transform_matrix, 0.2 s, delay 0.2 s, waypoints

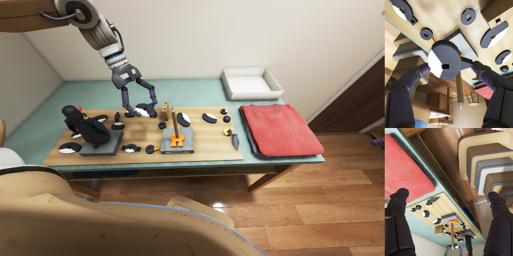R 322 -318 1041, 5 26 -96, -98 18 0, 126, tips 0 -74 146, 0 74 147. L 371 311 967, -11 -37 -92, 97 -24 -1, 65, tips 0 44 146, 0 -37 146. Base. Head 20 52. Camera 97 26 1298, 58 21 -79, 34 -94 0
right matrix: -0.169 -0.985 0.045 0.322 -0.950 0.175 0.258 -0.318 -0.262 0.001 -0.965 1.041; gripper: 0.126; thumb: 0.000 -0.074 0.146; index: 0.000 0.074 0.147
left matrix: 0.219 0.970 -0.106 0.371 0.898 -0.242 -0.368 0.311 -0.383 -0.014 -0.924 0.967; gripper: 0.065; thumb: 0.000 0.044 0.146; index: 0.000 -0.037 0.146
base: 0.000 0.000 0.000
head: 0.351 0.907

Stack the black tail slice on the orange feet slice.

right matrix: -0.177 -0.984 0.038 0.322 -0.947 0.180 0.265 -0.317 -0.267 0.011 -0.964 1.041
left matrix: -0.205 0.977 0.064 0.372 0.899 0.214 -0.383 0.245 -0.388 -0.021 -0.921 1.034; gripper: 0.051; thumb: 0.000 0.021 0.142; index: 0.000 -0.006 0.138
base: -0.001 0.000 0.000
head: 0.348 0.907
